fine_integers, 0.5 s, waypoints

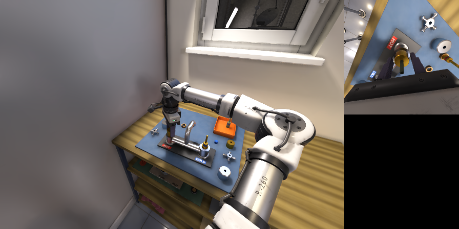R 712 146 96, 0 1 -100, 83 56 0, 47. Base. Camera 255 22 526, 79 20 -58, 25 -97 0
71193,14590,9583,-14719,-27741,-87,4652,0,0,0

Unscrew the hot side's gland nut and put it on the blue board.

71207,14638,9577,-19657,-24471,-36,4652,-6,-6,-2
